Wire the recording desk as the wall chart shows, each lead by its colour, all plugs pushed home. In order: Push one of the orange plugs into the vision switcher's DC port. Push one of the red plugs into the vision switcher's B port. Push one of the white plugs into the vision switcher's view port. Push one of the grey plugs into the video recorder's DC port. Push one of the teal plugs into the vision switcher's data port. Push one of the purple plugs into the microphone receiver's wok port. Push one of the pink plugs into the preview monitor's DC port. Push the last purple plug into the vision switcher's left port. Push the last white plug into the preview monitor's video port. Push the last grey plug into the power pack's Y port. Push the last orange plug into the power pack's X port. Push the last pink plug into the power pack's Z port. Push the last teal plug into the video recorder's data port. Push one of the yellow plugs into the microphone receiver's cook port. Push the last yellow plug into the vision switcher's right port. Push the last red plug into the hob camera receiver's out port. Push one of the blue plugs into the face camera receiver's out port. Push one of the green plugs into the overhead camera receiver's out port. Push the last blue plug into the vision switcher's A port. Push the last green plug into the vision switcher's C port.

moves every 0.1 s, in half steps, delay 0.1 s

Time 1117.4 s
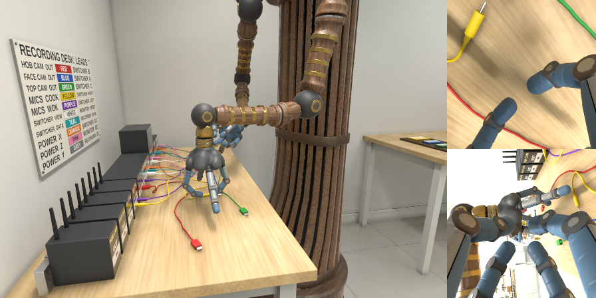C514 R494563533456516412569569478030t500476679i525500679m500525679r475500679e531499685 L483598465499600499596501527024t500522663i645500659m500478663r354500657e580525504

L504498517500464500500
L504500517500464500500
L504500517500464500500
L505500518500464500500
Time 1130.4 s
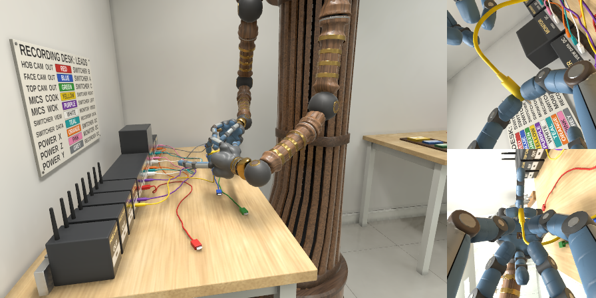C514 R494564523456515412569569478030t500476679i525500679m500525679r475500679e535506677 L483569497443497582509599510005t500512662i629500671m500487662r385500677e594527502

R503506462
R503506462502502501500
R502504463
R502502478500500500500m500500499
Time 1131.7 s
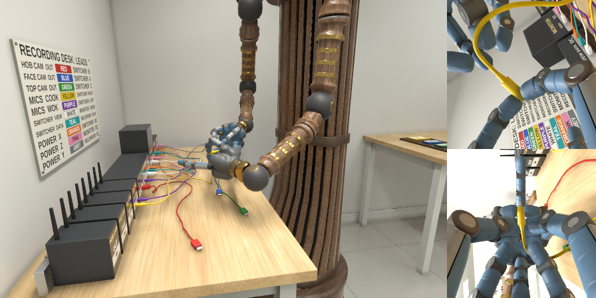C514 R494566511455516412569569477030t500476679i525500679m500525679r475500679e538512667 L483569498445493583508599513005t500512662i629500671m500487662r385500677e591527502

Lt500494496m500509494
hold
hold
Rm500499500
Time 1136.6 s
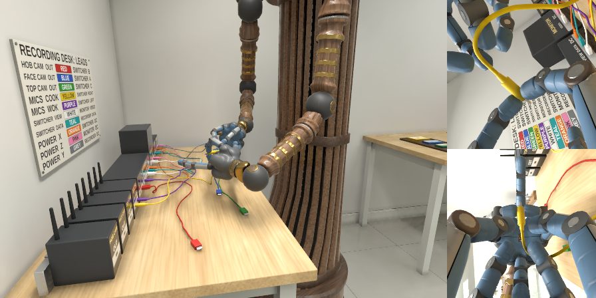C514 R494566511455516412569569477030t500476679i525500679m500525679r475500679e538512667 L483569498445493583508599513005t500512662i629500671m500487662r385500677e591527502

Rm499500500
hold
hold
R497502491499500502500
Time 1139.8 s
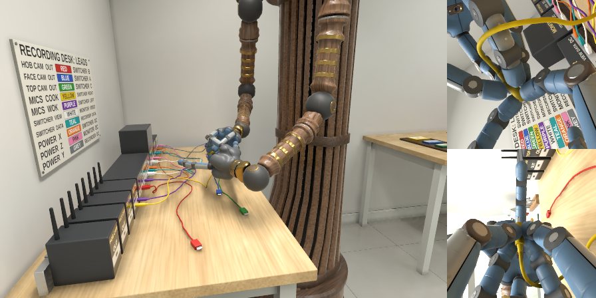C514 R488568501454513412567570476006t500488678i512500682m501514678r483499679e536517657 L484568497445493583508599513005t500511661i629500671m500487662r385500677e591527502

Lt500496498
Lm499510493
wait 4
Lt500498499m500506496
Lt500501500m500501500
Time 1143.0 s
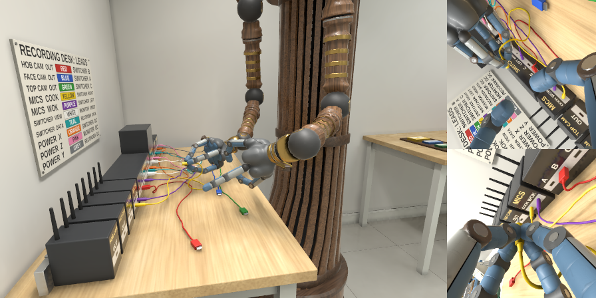C514 R463579499420516442533592480006t500488678i509499681m501514679r482499679e545525633 L505572460434544561546588486033t500527663i646500657m500474663r354500658e606528504

R453530524532520499500t500507496i484501491m499488494r513501493 L512514463484476477500
R454526527534516498500t500506496m499489494r512501494 L510516466484474477500
R458522528534512498500 L509516468484474477500
R460516532535508501500t500507496r513501493 L509516472483474479500
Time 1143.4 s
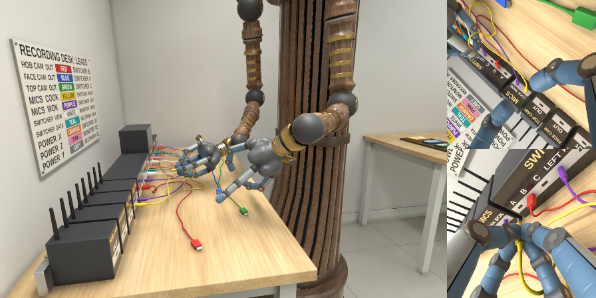C514 R451587506413529460531595501006t500488678i509499681m501514679r482499679e544527625 L508577450435565540566574487033t500527663i646500657m500474663r354500658e615527506

R463512531537506502500t500508496i482501490m499487493r514501493 L512516474481474478500
R466508530536504504500i481501489m499485492r516501492 L517516478481474478500
R470504528536500504500t500509495i480501488m499485491r517501491 L520512480479476477500
R474502529536498504500 L525508480479478477500
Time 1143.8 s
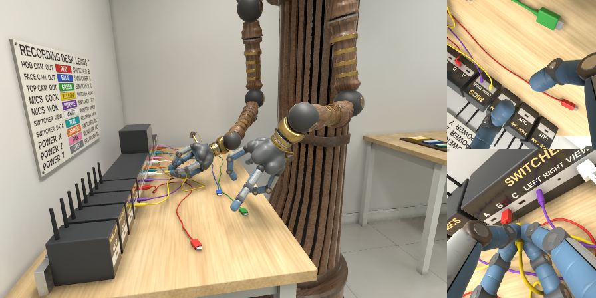C514 R444590512411536471528592527006t500488678i509499681m501513679r482499679e544527623 L512581443441579517579560492033t500527663i646500657m500474663r354500658e622526509

R477502528536498504500m499485491 L529504481478478479500
R479502529536498504500 L535498480475478479500
R480500527536496504500 L539490480475480479500
R483498527536496504500 L543482478474480481500
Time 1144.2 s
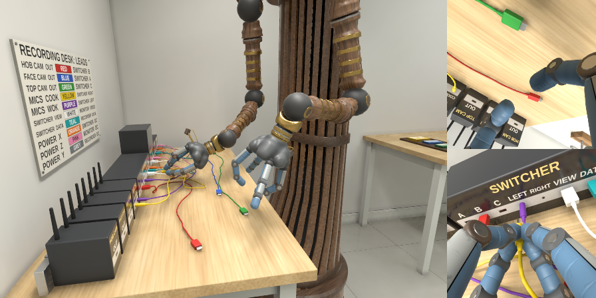C514 R439590518411540478525584548005t500488678i509499681m501513679r482499679e543527622 L518582438452588497588548495033t500527663i646500657m500474663r354500658e627525511

R483498527536496504500 L537480479476482482500
R483498527536494504500 L529480485482486488500
R480506520529494502500 L517486492490490493500
R471518512519496500500 L507494497495496497500
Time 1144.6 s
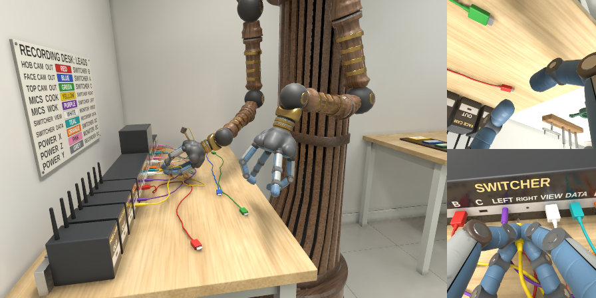C514 R435591524410542486520567572005t500488678i509499681m501513679r482499679e543527621 L526578433464590478593537500033t500527663i646500657m500474663r354500658e633523513

R466524504509498501500
R473522501t500506497i485501492m499489495r512501494
R486514500
Rm499489494
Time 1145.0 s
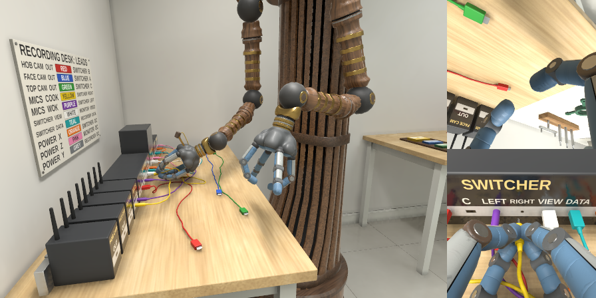C514 R429595524410542487519564575006t500488678i509499681m501514679r482499679e541527618 L526578433464591477593537500033t500527663i646500657m500474663r354500658e633523513

Ri484500492
hold
hold
hold
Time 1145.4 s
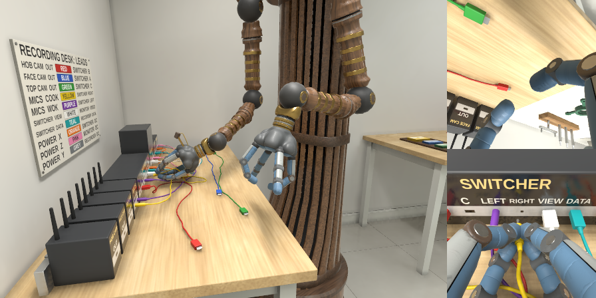C514 R429596524410542487519564574006t500488679i509499682m501513679r482499679e540527617 L526578433464591477593537500033t500527663i646500657m500474663r354500658e633523513

hold
R499498502 L501498503
R498498503
hold
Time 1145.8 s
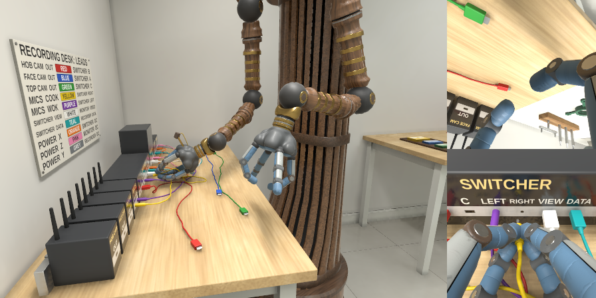C514 R428596524410542487519564574006t500488679i509499682m501513679r482499679e540527617 L526578433464591477593537500033t500527663i646500657m500474663r354500658e633523513

L501498503
hold
R499500502501502503500
R490506501500510512500
R483510501498514522500
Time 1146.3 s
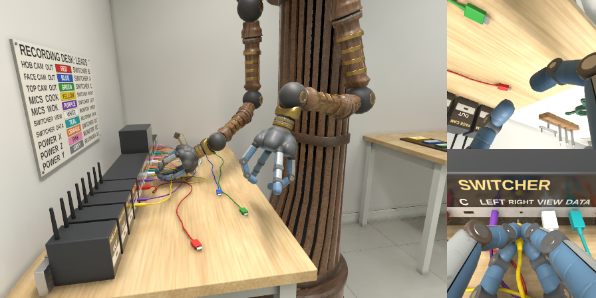C514 R428596524410542487519564574006t500488679i509500682m501513679r482499679e540527617 L526578433464591477593537500033t500527663i646500657m500474663r354500658e633523513

R487504499498510518500t500507496i483500491m499488493r514501493
R497500501i484500491m499489494r513501493
hold
L502498504
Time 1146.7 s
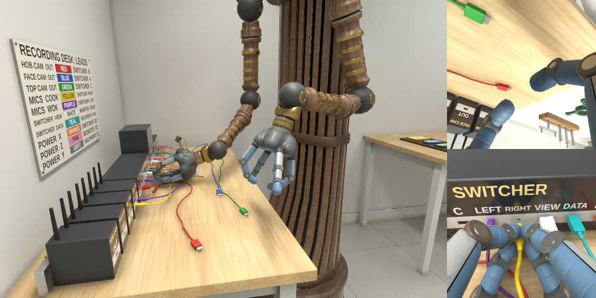C514 R425597524405532493517567572006t500488679i509500682m501513679r482499679e537528611 L526578433464591477593537500033t500527663i646500657m500474663r354500658e633523513

hold
hold
hold
R499500502501498503500
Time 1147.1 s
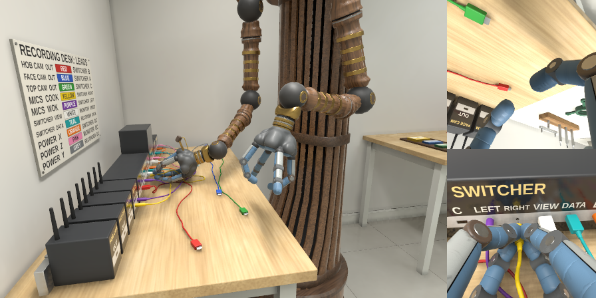C514 R426597524405532493517567572006t500488678i508499682m501513679r482499679e537528611 L526578433464591477593537500033t500527663i646500657m500474663r354500658e633523513

R497502501500498504500
R494504501500498504500
R493504500
R494504501500500500500
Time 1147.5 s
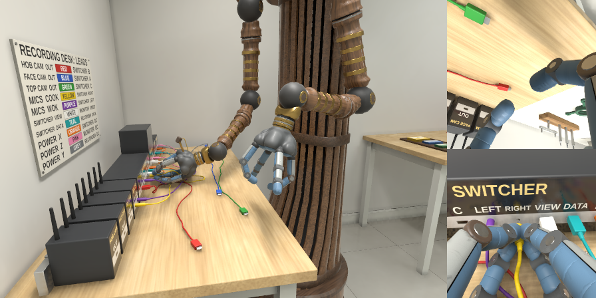C514 R425597524405530492515567573006t500488678i508499682m501513679r482499679e536528610 L526578433464591477593537500033t500527663i646500657m500474663r354500658e633523513

R496500500499500497500
R496498500500500496500
R497500501500500493500
R496500502501500491500t500507496i482500491m499487493r514501493
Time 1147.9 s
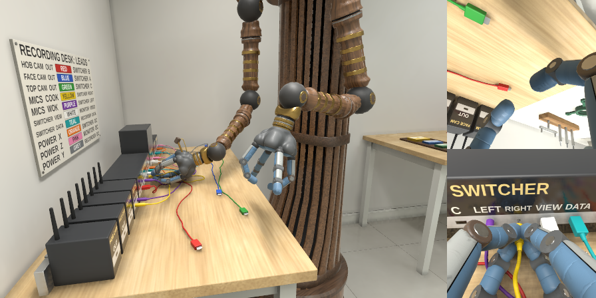C514 R424598524405531492516567573006t500488678i509500682m501513679r482499679e536528610 L526578433464591477593537500033t500527663i646500657m500474663r354500658e633523513

R496500502500500493500t500508495i481500489m499486492r516501492
R497502501500500496500t500509495i479500488m500484491r518501491
R499502502r518501490
hold
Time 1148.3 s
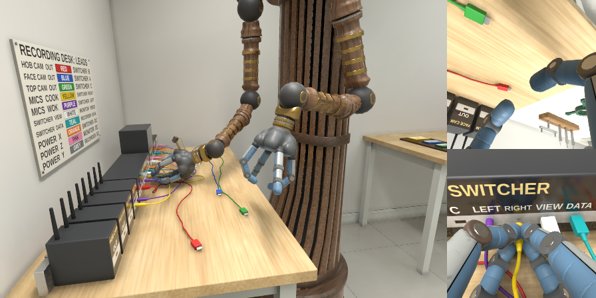C514 R423598524407536492519565573005t500489678i508500682m500514679r482498680e536528610 L526578433464591477593537500033t500527663i646500657m500474663r354500658e633523513

hold
R494500501t500511494i476500486m500482489r520502489
R490498501t500514491i471500481m500477485r525502484
R487498501t500515491m500476485r526501484
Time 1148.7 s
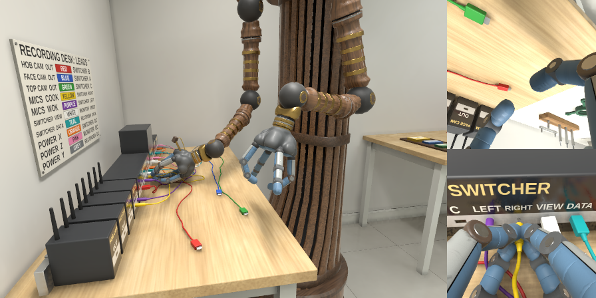C514 R423598524407536492519565573005t500489678i508500682m500514679r482499680e536528610 L526578433464591477593537500033t500527663i646500657m500474663r354500658e633523513

R486500500i470499481m500476484
R486500500i471500481
R486500500
R484500499
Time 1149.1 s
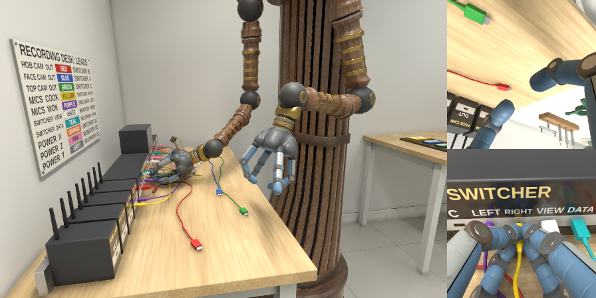C514 R422598523407536492519565573004t500490678i508500682m500513679r482499680e536528609 L526578433464591477593537500033t500527663i646500657m500474663r354500658e633523513

R481500500
R481500500
hold
hold
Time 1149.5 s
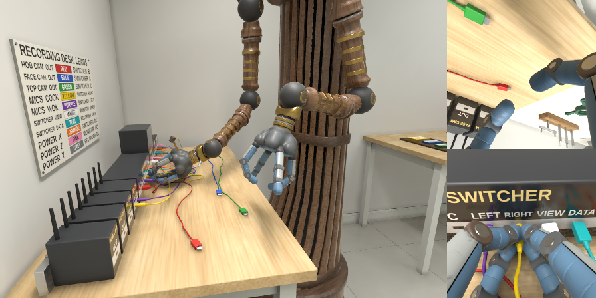C514 R420598523407536492519565573004t500491677i508501682m500514679r482499680e535528609 L526578433464591477593537500033t500527663i646500657m500474663r354500658e633523513

hold
R497500501t500512493i473500483m500478486r524501486
R503500502t500509494i477499486m500481489r521501488
R503500502t500508495i479500488m500484490r518501490
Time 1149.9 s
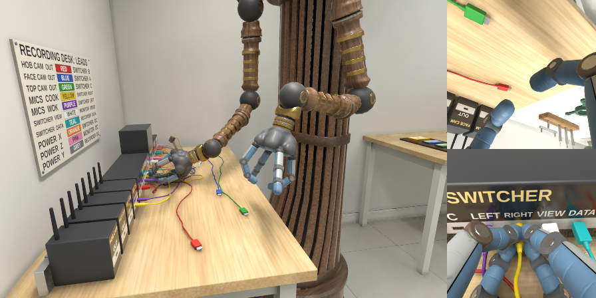C514 R421598523407536492519565573004t500490677i508500682m500514679r482499680e535528609 L526578433464591477593537500033t500527663i646500657m500474663r354500658e633523513

Rt500507496i481500489m500485492r517501491
Rt500503497i488500492m500490494r512502493
Rt500494500i508500500m500501498r503502497
R500500500t500489501i513500497m500508500r497502499
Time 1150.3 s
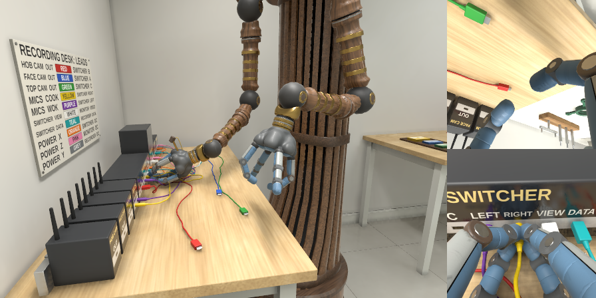C514 R421598523407536492519565573005t500489678i508500682m500514679r482498680e535528609 L526578433464591477593537500033t500527663i646500657m500474663r354500658e633523513

Rt500489501i515500497m499509500r495502499
Rt500493501m499509501
R503498502i506500500m500504500r495501500
R505496503m500501500r495501501
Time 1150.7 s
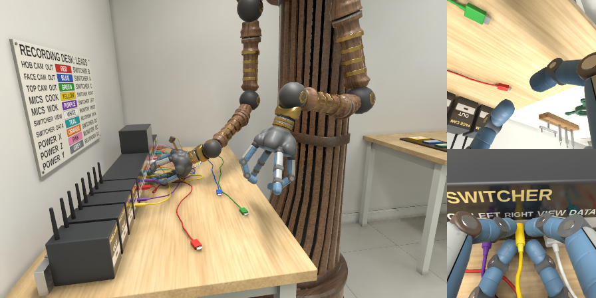C514 R421598523407536492519565573026t500477679i523500678m500523679r480499677e535528609 L526578433464591477593537500033t500527663i646500657m500474663r354500658e633523513

R508496503r495501502
R512492503i499500500r495501502
R517488504r496501502
R524486504
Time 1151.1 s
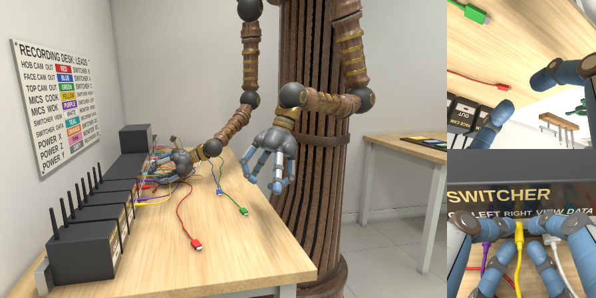C514 R422597524407536492520565573027t500477679i523500679m500523678r477500678e536528610 L526578433464591477593537500033t500527663i646500657m500474663r354500658e633523513

R526484505
R517488504
Rr501500500
R501498503r502500499
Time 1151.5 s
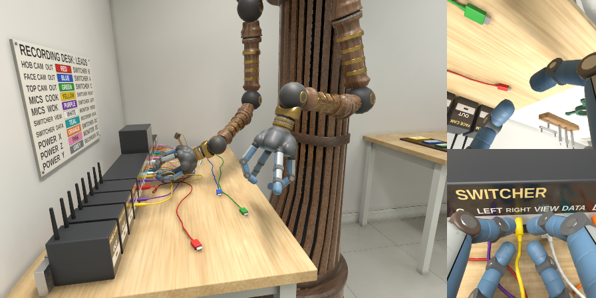C514 R427594524407537492519565573027t500477679i523500679m500523678r474501679e538528613 L526578433464591477593537500033t500527663i646500657m500474663r354500658e633523513

Rr503499499
R503496502t500497500i504500500m500503500r499499499
R517486504500500496500t500494500i506500500m500506500r495500500
R533474507501500491500
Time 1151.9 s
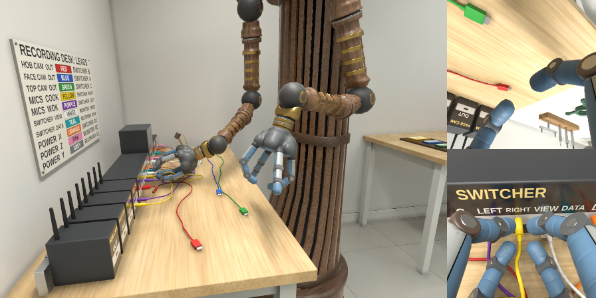C514 R427594524407536492519565573028t500476679i523500678m500523678r476500679e538528614 L526578433464591477593537500033t500527663i646500657m500474663r354500658e633523513

R552458512501502487500
R564446511502502482500
R570442510500500481500
R567444507495500485500
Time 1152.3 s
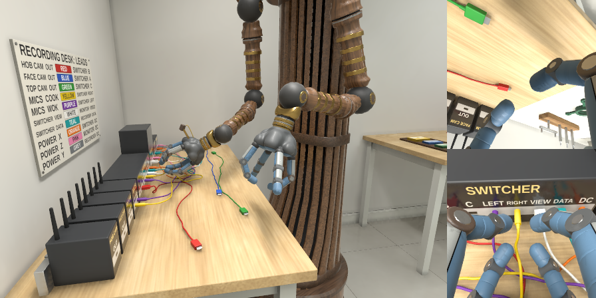C514 R437586526411546493526562574038t500471679i528500679m500529678r471500679e543527621 L526578433464591477593537500033t500527663i646500657m500474663r354500658e633523513

R547458502483502496500
R525474495472504506500
R515480491466504509500
R515482491465502510500
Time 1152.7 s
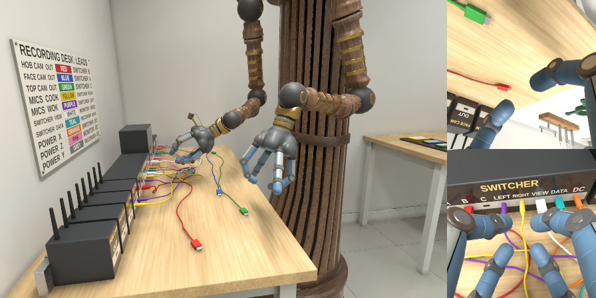C514 R448576525413548487529571564038t500471679i528500679m500529679r471500679e549525630 L526578433464591477593537500033t500527663i646500657m500474663r354500658e633523513

R518482490465498510500
R521482490464496508500
R524480489463494505500
R525482487463494505500
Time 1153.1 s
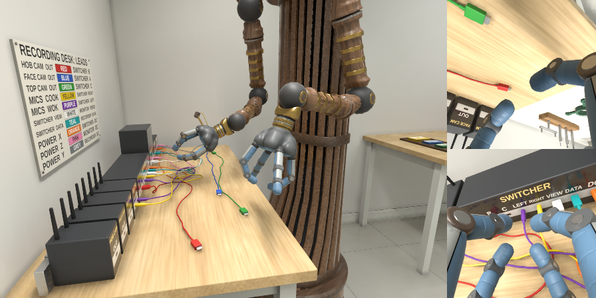C514 R451573523411539476525586545039t500471679i528500679m500529679r471500679e551524635 L526578433464591477593537500033t500527663i646500657m500474663r354500658e633523513

R526484489465492503500
R529484488466490502500
R531484489465488499500
R532484487464488496500 L498500503t500499499m500501499
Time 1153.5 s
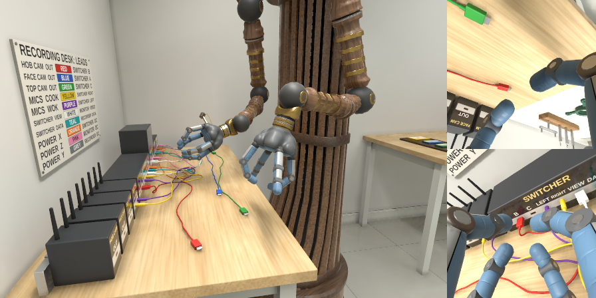C514 R457569519412529462522595522039t500471679i528500679m500529679r471500679e553522641 L526578433464591477593537500033t500527663i646500657m500474663r354500658e633523513

R534486488468486494500 L477508509506496499500t500499500m500501500
R536488488468484494500 L455518518510490495500
R540490490468484491500 L430524531515486491500t500499500
R540492490470482488500 L415526540519484489500
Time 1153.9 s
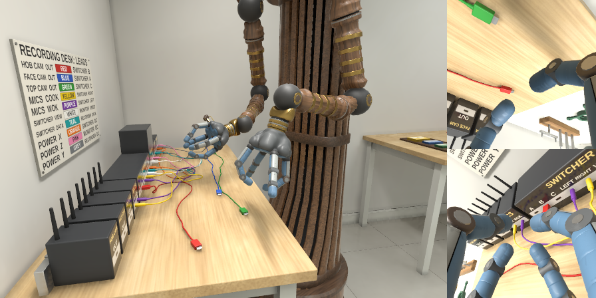C514 R465565515418521447525597500039t500471679i528500679m500529679r471500679e553520647 L521580435466592480593535505032t500526663i646500657m500474663r354500658e627525511

R540494493473482487500 L410522547518482488500
R543494492474480485500 L413516553516482486500
R547496494473480483500 L416508560517484485500
R547498497477480480500 L418500564514484485500
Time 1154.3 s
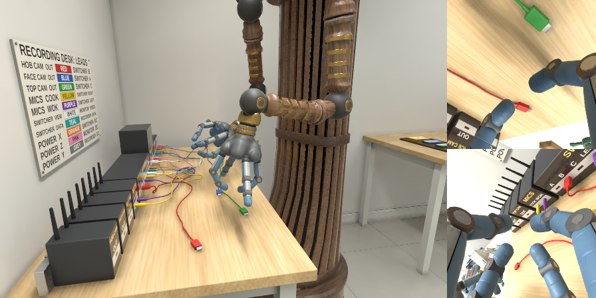C514 R474564512428516433536592483039t500471679i528500679m500529679r471500679e551518654 L502586445477597488594525522031t500525663i646500657m500475663r354500658e607528507

R549500498480480480500 L422494566513484484500
R550502499481478478500 L424490570511486483500
R551504502482478476500 L427486572510486485500
R547506504485480476500 L434482572507486485500
